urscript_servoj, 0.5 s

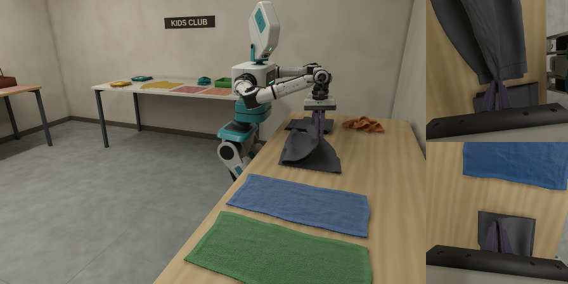R joints 86 65 -67 83 80 -106 -75, 498 -469 965, 9 -8 -99, -100 -1 -9, 6. L joints 94 6 -91 81 -79 92 -14, 421 -31 891, -13 0 -99, -99 -1 13, 8. Torso joints 300. Base. Camera 614 -1796 1436, -41 84 -36, 90 43 -3
servoj([1.5085, 1.1321, -1.1705, 1.4552, 1.3910, -1.8456, -1.3068]) # right
rq_move(243) # right
servoj([1.6365, 0.1070, -1.5829, 1.4198, -1.3747, 1.6063, -0.2487]) # left
rq_move(238) # left
set_torso([0.300])
set_base([0.000, 0.000, 0.0000])

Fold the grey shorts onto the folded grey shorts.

servoj([1.4936, 0.9617, -1.2649, 1.1462, 1.3785, -1.7995, -1.4226]) # right
rq_move(255) # right
servoj([1.5711, 0.0508, -1.5942, 1.2152, -1.3332, 1.6441, -0.3929]) # left
rq_move(244) # left
